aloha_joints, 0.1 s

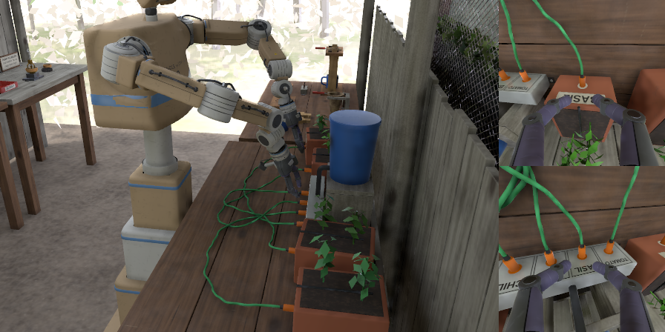R joints 75 13 -107 71 -41 -18 58, 508 -81 99, 37 25 -89, 3 96 28, 33, tips 0 -25 146, 0 24 146. L joints 90 23 -120 87 -43 -15 65, 501 186 136, 37 -12 -92, -1 99 -14, 32, tips 0 24 146, 0 -24 146. Torso joints 624. Base. Camera 586 -1469 809, -16 90 -41, 99 17 0
[1.574, 0.405, -2.102, 1.519, -0.756, -0.259, 1.126, 0.25, 0.000, 0.024, 0.146, 0.000, -0.024, 0.146, 1.317, 0.224, -1.860, 1.246, -0.719, -0.309, 1.017, 0.26, 0.000, -0.025, 0.146, 0.000, 0.024, 0.146, 0.624, 0.000, 0.000, 0.000]

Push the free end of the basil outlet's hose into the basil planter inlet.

[1.575, 0.408, -2.102, 1.528, -0.757, -0.264, 1.130, 0.25, 0.000, 0.025, 0.146, 0.000, -0.025, 0.146, 1.318, 0.228, -1.859, 1.257, -0.721, -0.316, 1.020, 0.26, 0.000, -0.025, 0.146, 0.000, 0.025, 0.146, 0.624, -0.005, 0.000, 0.000]
